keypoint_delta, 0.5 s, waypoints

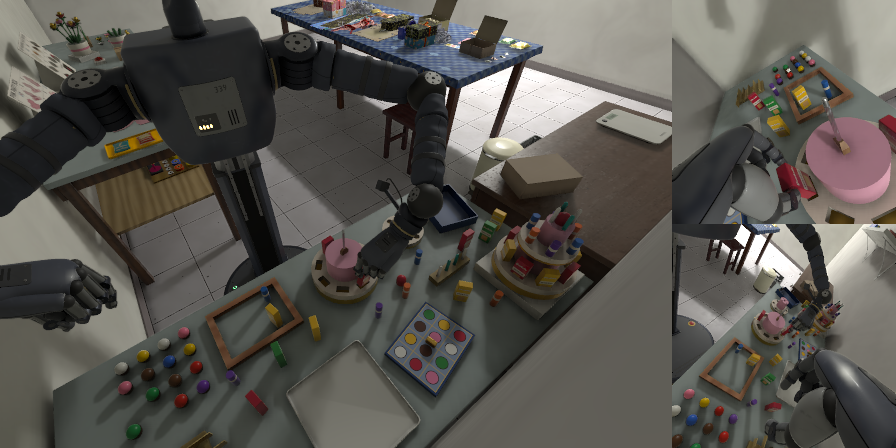R -372 387 211, 0 100 0, 83 0 56, 25, tips 15 19 125, 15 74 125, 6 43 74, -10 40 66, -21 39 59. L 45 631 439, -15 99 7, 76 7 64, 15, tips 15 -27 124, 15 -68 125, 6 -45 62, -10 -43 56, -22 -42 51. Base. Camera 740, -4 73 69, 100 5 0

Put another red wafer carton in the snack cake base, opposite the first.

R500500500496500497504500503t500500500i500501500m500500500r500500499l500500499 L498506502495500487517503507t501489498i502511498m500500500r500501500l500500500
